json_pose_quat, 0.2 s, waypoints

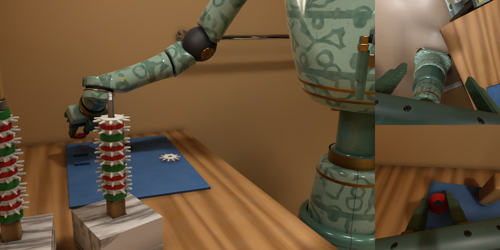R 55 -757 64, -39 -59 -70, -84 55 1, 35. L 349 4 282, 0 0 -100, -1 -100 0, 110. Base. Camera 977 -145 393, -92 -28 -28, -29 96 1
{"right": {"position": [0.055, -0.757, 0.064], "rotation": [0.340, 0.441, -0.811, 0.180], "gripper": 0.035}, "left": {"position": [0.349, 0.004, 0.282], "rotation": [0.001, -1.000, 0.004, 0.000], "gripper": 0.110}, "base": [0.000, 0.000, 0.000]}

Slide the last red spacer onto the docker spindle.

{"right": {"position": [0.124, -0.701, 0.114], "rotation": [0.314, 0.537, -0.751, 0.220], "gripper": 0.000}, "left": {"rotation": [0.000, -1.000, 0.000, 0.000]}}
